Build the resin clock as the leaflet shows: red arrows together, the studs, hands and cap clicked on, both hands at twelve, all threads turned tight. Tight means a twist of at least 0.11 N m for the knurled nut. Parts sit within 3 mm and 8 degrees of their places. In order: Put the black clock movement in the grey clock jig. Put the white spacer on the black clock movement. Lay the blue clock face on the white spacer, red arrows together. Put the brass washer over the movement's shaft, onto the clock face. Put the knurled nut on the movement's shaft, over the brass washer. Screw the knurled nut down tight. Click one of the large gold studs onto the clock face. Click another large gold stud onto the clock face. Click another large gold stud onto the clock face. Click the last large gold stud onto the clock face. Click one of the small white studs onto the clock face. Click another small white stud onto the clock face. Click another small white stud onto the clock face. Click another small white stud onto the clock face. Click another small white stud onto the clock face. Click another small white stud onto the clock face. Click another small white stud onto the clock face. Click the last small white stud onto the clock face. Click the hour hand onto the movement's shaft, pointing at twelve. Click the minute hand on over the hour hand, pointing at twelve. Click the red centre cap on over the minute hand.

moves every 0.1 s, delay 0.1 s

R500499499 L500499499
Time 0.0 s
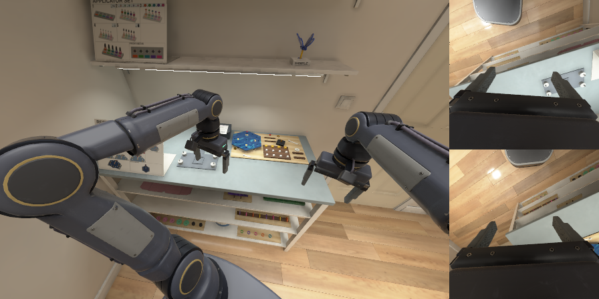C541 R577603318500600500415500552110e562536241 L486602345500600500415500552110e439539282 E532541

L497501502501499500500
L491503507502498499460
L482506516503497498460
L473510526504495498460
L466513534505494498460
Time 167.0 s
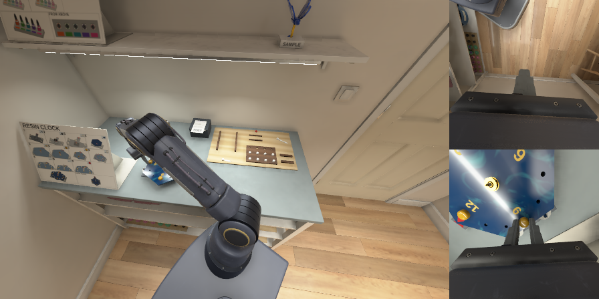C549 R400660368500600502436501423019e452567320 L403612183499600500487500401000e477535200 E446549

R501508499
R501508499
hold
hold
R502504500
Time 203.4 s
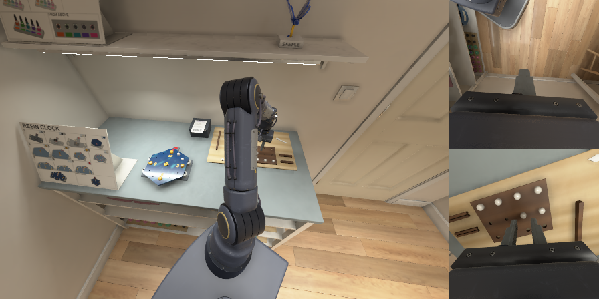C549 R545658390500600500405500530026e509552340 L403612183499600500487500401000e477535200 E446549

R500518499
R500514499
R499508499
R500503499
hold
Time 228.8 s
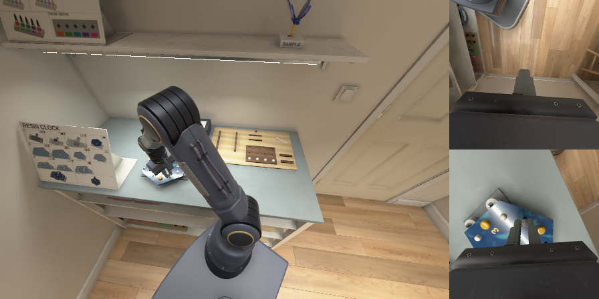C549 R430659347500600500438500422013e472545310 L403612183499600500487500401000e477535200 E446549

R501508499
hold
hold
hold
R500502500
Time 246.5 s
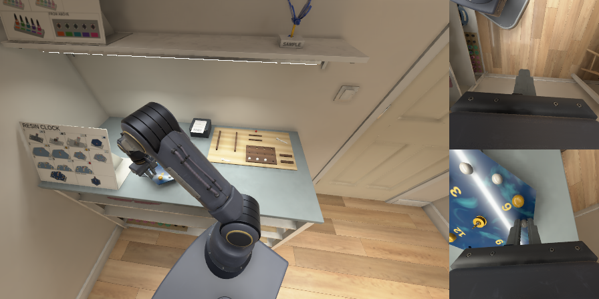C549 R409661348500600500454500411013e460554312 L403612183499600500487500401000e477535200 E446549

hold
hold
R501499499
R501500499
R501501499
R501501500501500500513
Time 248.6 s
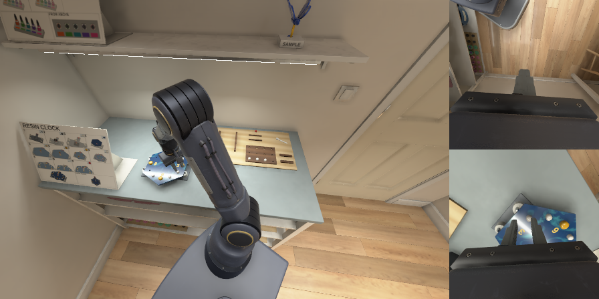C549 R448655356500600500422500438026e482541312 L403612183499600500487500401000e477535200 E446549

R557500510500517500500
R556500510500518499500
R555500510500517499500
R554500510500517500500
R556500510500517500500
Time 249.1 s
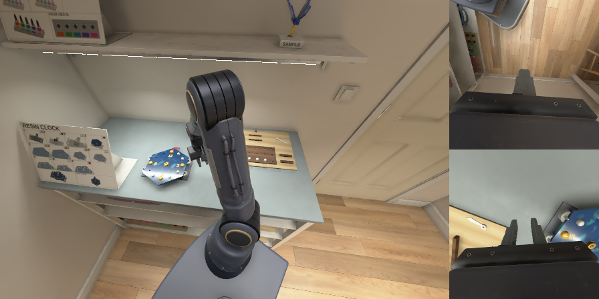C549 R475655362500600500407500463026e494538314 L403612183499600500487500401000e477535200 E446549

R556500510500517499500
R555499510500517499500
R555500510500517500500
R555500511500517500500
R554500511500517499500
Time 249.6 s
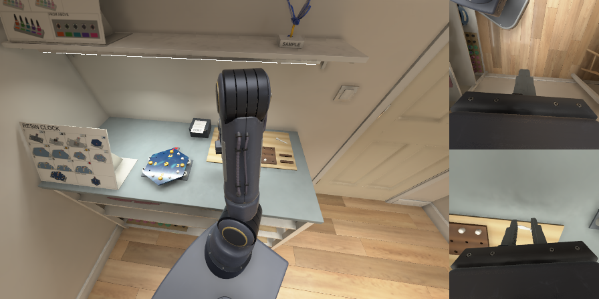C549 R507655368499600500400499497026e508537317 L403612183499600500487500401000e477535200 E446549

R555500511501518499500
R555500510501517500500e503506514
R554500510500516500500
R556500510500517500500
R553500510500517500500
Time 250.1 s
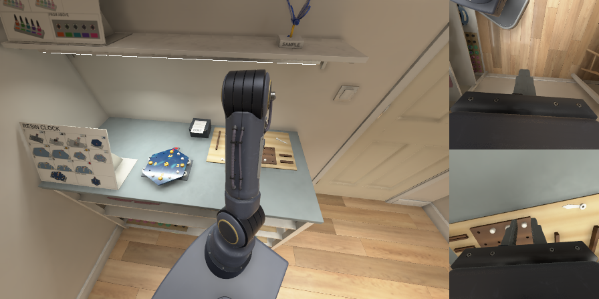C549 R533656373500600500403500526026e510540323 L403612183499600501487500401000e477535200 E446549

R549500509500515499500
R541500508500513499500
R528500505500509500500
R514499502501504500500
R505499500
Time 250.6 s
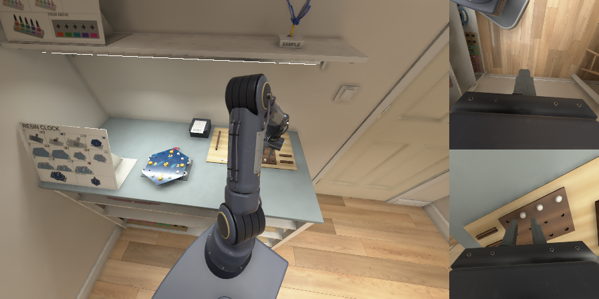C549 R554656378500600500412500547026e512547334 L403612183499600500487500401000e476535200 E446549

hold
hold
hold
R499499499500501500500
R499500499
R499506499
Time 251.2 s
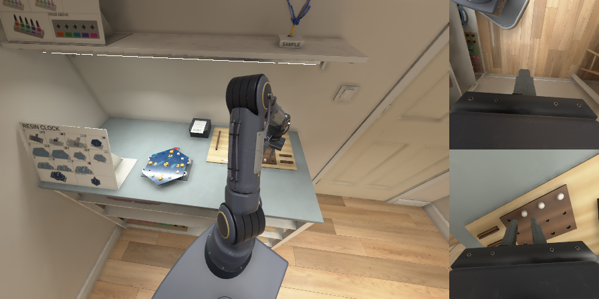C549 R555656378500600501412500548026e513547334 L403612183499600500487500401000e477535200 E446549

R498512499499500500500
R498517499
R499519499
R499518498
R500513499
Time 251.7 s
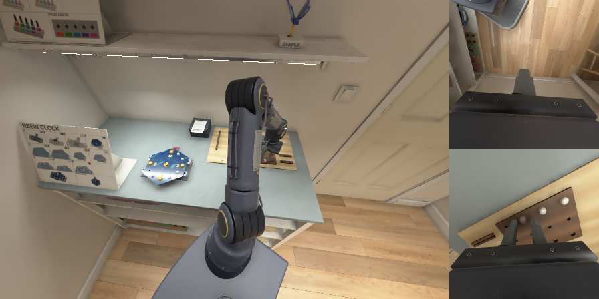C549 R554665378500600500412500548026e513552340 L403612183499600500487500401000e477535200 E446549

R500508499
R500503499
hold
hold
R500499499500501499474
hold
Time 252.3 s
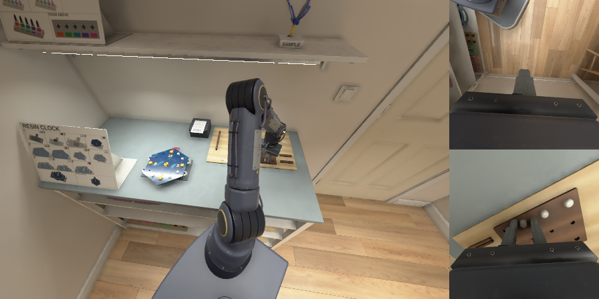C549 R554667378500600500412500548026e513553341 L403612183499600500487500401000e477535200 E446549

R499499499500500500500
hold
hold
hold
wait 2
R500493500
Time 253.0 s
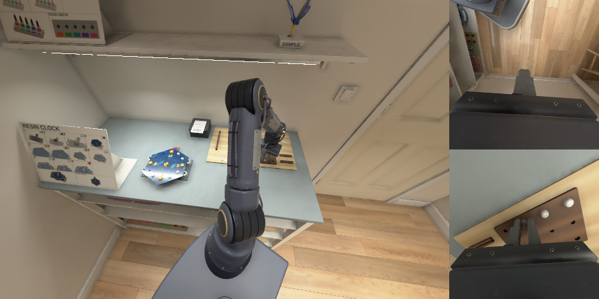C549 R554667377501600500413501549013e512553341 L403612183499600500487500401000e477535200 E446549

R499485499
R493477498500498500500
R486472497500496500500
R472476496500493500500
R458484494500489500500
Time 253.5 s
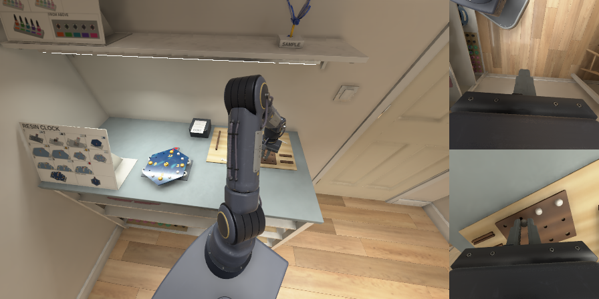C549 R551659377500600500411501546013e512547334 L403612183499600500487500401000e477535200 E446549

R449490492500487500500e491485474
R447493492500486500500
R445493492500485500500
R445493493500485500500
R445494493499486501500
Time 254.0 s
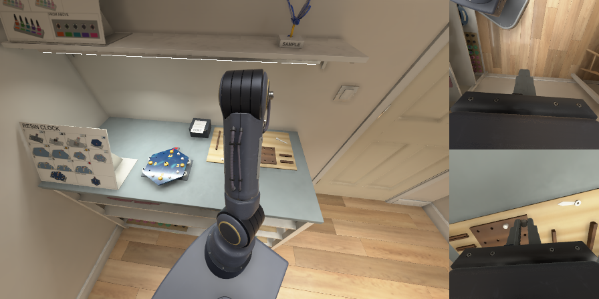C549 R525653374501600500403501524013e508539320 L403612183499600500487500401000e477535200 E446549

R445494492499486501500
R446494492500486500500
R446493492500485500500
R444493492500485501500
R445494493500486501500
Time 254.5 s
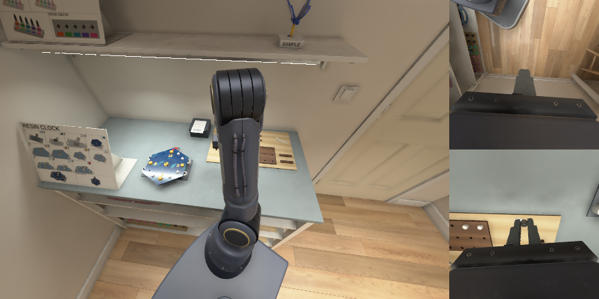C549 R496649370501600500400501497013e504537314 L403612183499600500487500401000e477535200 E446549

R445497493500486500500
R446499493500486500500
R445502492500485501500
R445503492500485501500e469508499
R446504492500485501500e467510499
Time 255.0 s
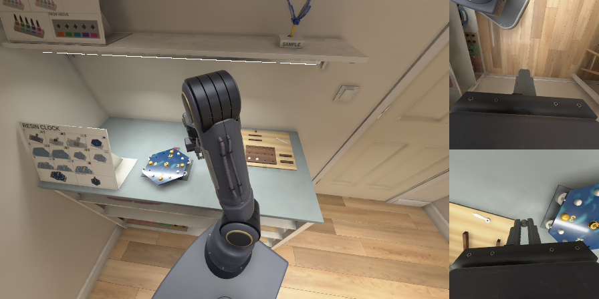C549 R463649366501600500405501468013e487539313 L403612183499600500487500401000e477535200 E446549

R445504492500485501500
R446504493500486501500
R445504493500486500500
R445504493500486500500
R446504492500485501500
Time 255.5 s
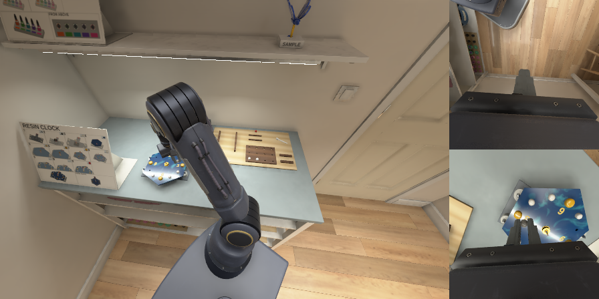C549 R436651362501600500416501446013e474545312 L403612183499600500487500401000e477535200 E446549

R447504492500485501500
R447505493500486501500
R454506494501488501500
R461508494501490501500
R477507496500494501500
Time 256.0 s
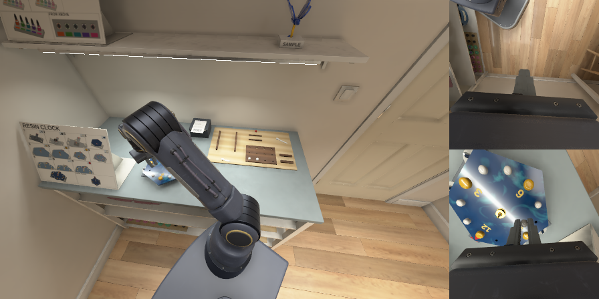C549 R406654358501600501434501425013e456558313 L403612183499600500487500401000e477535200 E446549

R490505499500497500500
R498502500
hold
R501500500500500501500
hold
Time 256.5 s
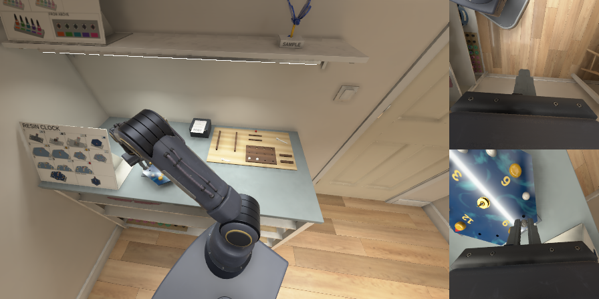C549 R401656357501600501438501422013e454560314 L403612183499600500487500401000e477535200 E446549

hold
R501501499497500497500
R501503499494500493500
R502506500491500489500
R502507500490500487500
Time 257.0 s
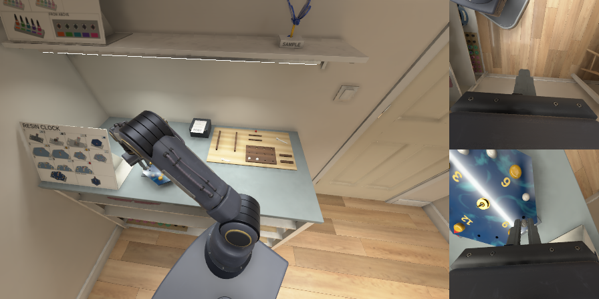C549 R401657357505600496438500422013e453563316 L403612183499600501487500401000e477535200 E446549

R502508499490500488500
R502509499492500490500
R502510500495500494500
R501510500
R501508500
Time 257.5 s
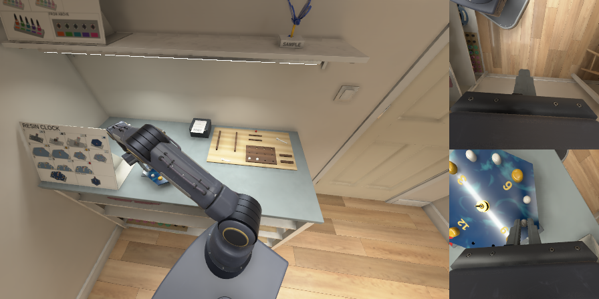C549 R402662357524595481438500422013e445578322 L403612183499600501487500401000e477535200 E446549

R501508500
hold
hold
R501504500
R501500500
R501495501
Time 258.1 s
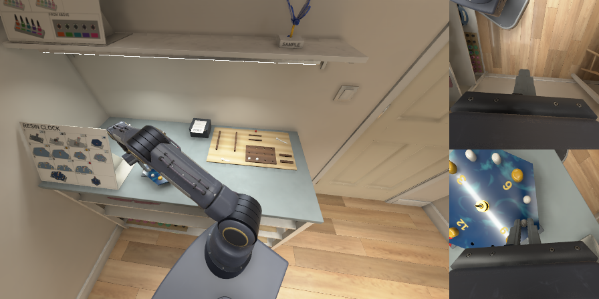C549 R402662357524595481438500422013e445579323 L403612183499600501487500401000e477535200 E446549

R500490501
R499488501
R499491500
hold
R499496500
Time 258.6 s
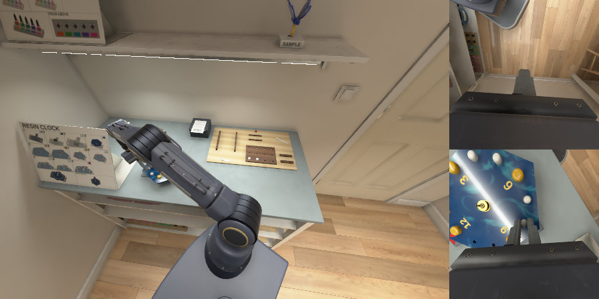C549 R402659357524595481438500422013e446578323 L403612183499600500487500401000e477535200 E446549

hold
hold
R499499499499500497500
R500501500497500495500
R500506500497500495500
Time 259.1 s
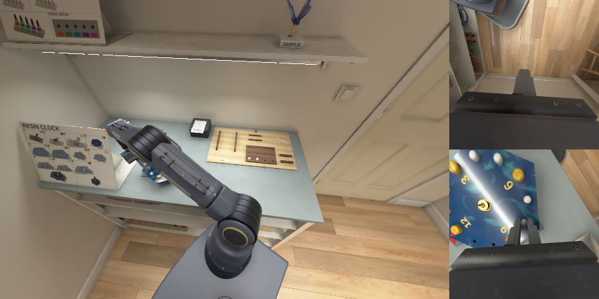C549 R401659358526594479437500422013e445579323 L403612183499600500487500401000e477535200 E446549

R500510500499500496500
R500509500
R500506501500500500500
hold
hold
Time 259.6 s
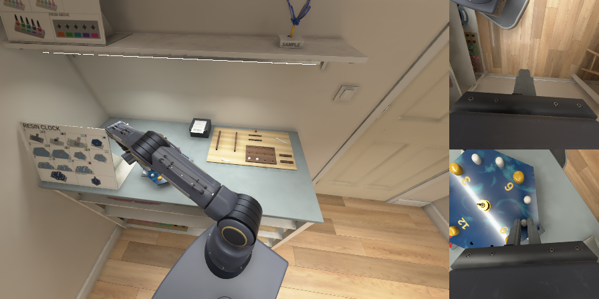C548 R401662358531592476438501422013e443587326 L403612183499600501487500401000e477535200 E446549

R500502501
R499498501
R499493502
R498488502
R498487502
R497490501
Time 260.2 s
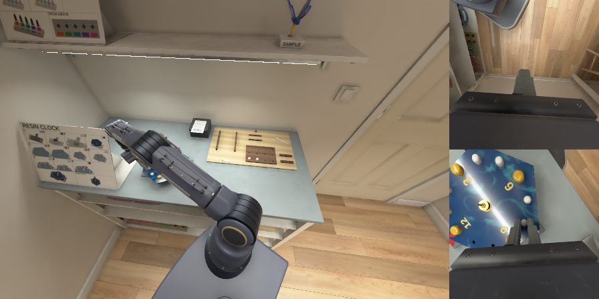C549 R402660358531592476438501422013e443586326 L403612183499600500487500401000e477535200 E446549

hold
hold
hold
R499500499499500499500
R500503499498500498500
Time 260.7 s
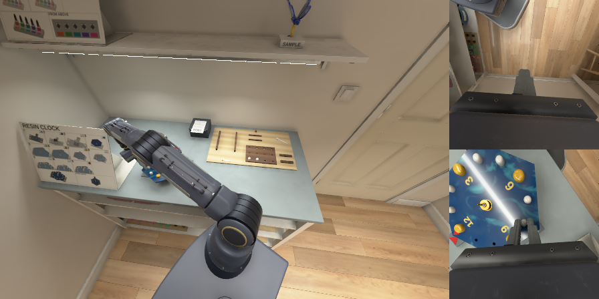C549 R401658358531592476437501422013e443586326 L403612183499600500487500401000e477535200 E446549

R500508499498500497500
R500511499498500498500
R499512500
R499509501
hold
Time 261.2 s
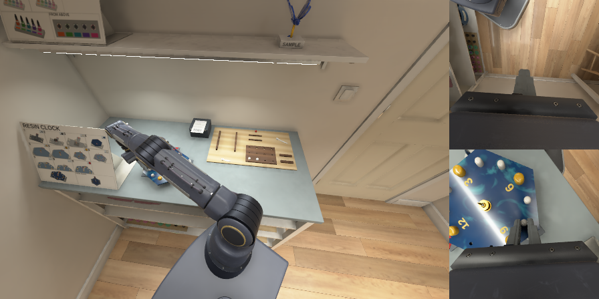C548 R401662358535589472437500422013e442593328 L403612183499600501487500401000e477535200 E446549

hold
hold
R500505501
R499501502
R499496502
R498491503
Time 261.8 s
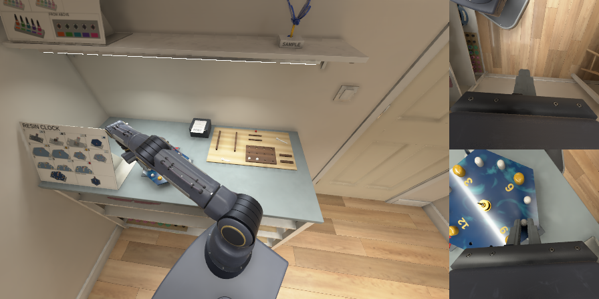C549 R401662358535589472437500422013e442593328 L403612183499600501487500401000e477535200 E446549

R498489503
R497490502
hold
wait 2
R498496500
hold
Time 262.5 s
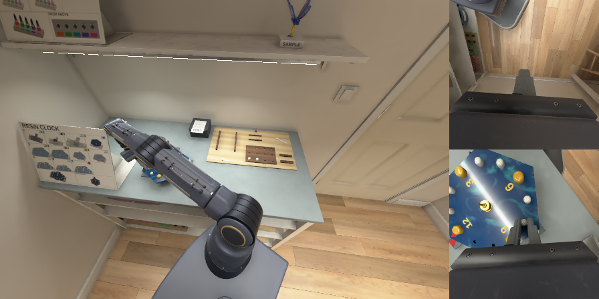C549 R401659358535589472437501422013e442593328 L403612183499600500487500401000e477535200 E446549

R498499500
R498504500
R498505500
R498504500
hold
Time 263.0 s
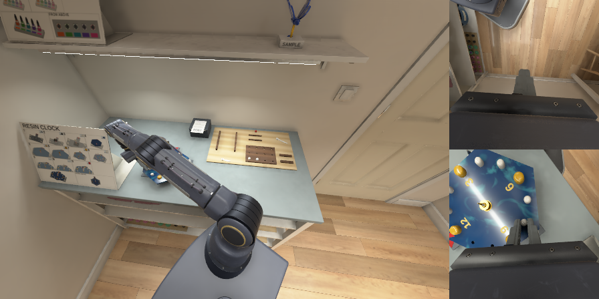C549 R401661358536589472437501422013e442594328 L403612183499600501487500401000e477535200 E446549

R498501501
hold
hold
R498500502502500502511
hold
hold
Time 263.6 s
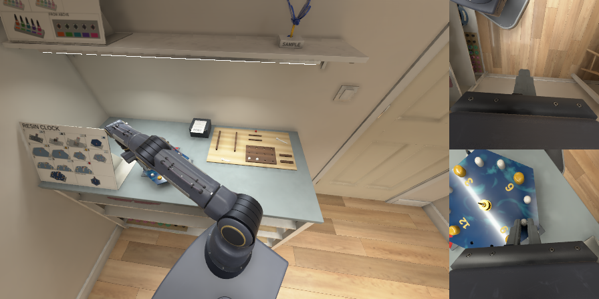C549 R401661358535589473437501422013e442593328 L403612183499600500487500401000e477535200 E446549

hold
hold
hold
R502498498
R502497497
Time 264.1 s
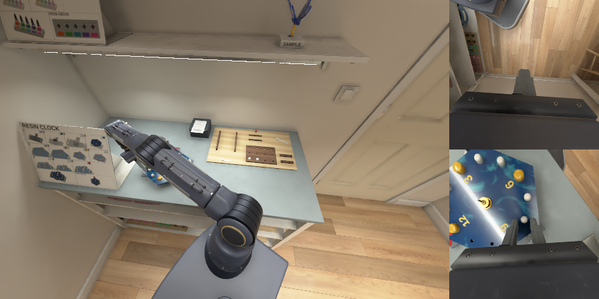C549 R401661358534590474437501422024e442593328 L403612183499600500487500401000e477535200 E446549

R502497497
R502497498
hold
hold
R501500499500500500477
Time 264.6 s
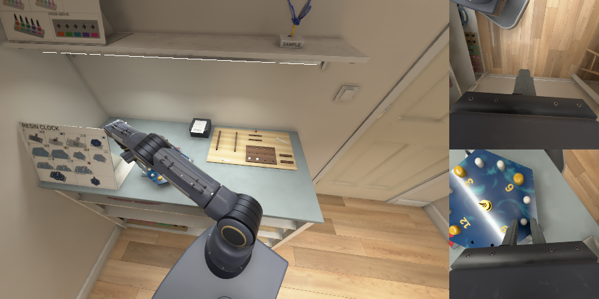C549 R401660358534590474437501422024e443590327 L403612183499600500487500401000e477535200 E446549

hold
hold
hold
hold
hold
hold
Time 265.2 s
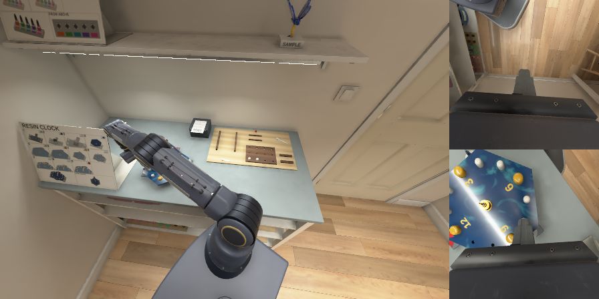C549 R401660357534590474437501422000e442590327 L403612183499600500487500401000e477535200 E446549

R502502500
R502505500
R501507500
R501510500
hold
R502509499
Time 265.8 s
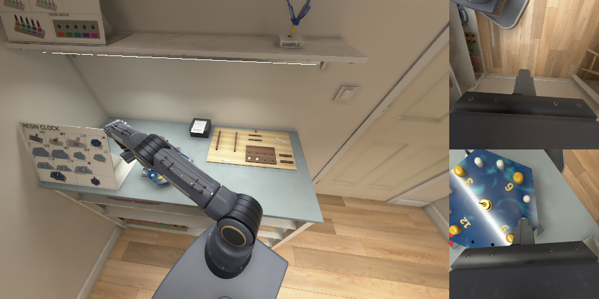C548 R401660358534590474437501422000e442591328 L403612183499600501487500401000e477535200 E446549

R502505499
R502500499
R502499499
R502498499
hold
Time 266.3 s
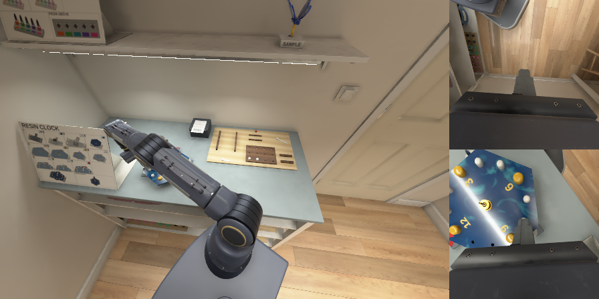C549 R401660357534590474437501422000e443591327 L403612183499600500487500401000e477535200 E446549

R501498500
hold
hold
R501499499
R500498499
R499496500
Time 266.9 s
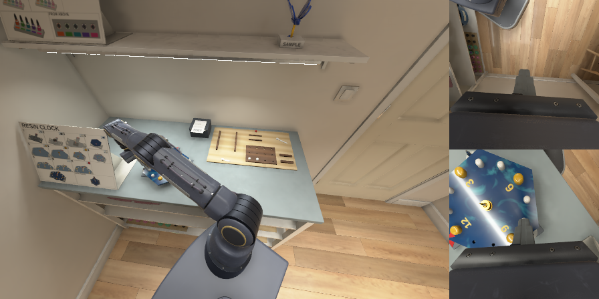C549 R401660357534590474437501422000e443590327 L403612183499600500487500401000e477535200 E446549

R499495500
R499492500
R500490499
R501490499503500504500
R501492500506500508527e506466486
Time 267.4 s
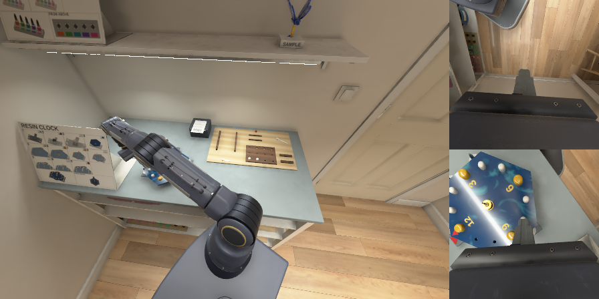C549 R400656357534591474437501422000e443590327 L403612183499600500487500401000e477535200 E446549

R501493500509500511500
R501494500511500514500
R501494500512500515500
R502494501512500515500
R501494501511500513500
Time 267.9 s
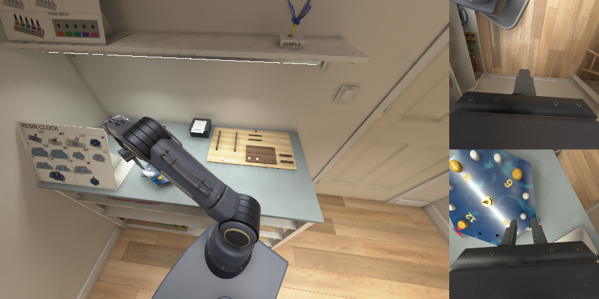C549 R400653358511599491437500422027e449568318 L403612183499600500487500401000e477535200 E446549

R501495500508500510500
R500498500504500505500
R501499500
hold
hold
R502504498
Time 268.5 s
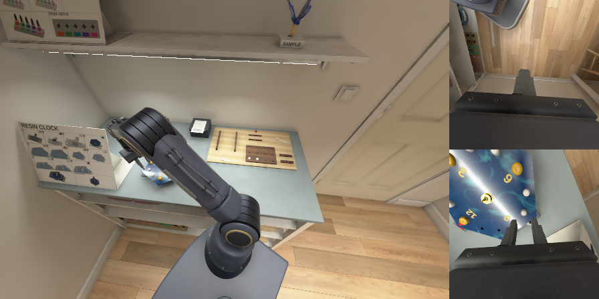C549 R401652358500600501437500422027e456559313 L403612183499600500487500401000e477535200 E446549

R503511497
R503516497
R503517498
R502516499
R501513500
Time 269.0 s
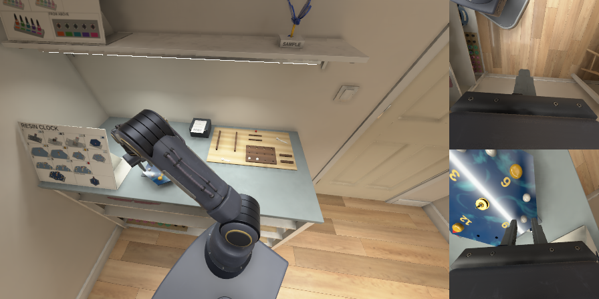C549 R402659357500600501437500422027e454560314 L403612183499600500487500401000e477535200 E446549

R501508499
R501503499
hold
hold
R501499500500500500473
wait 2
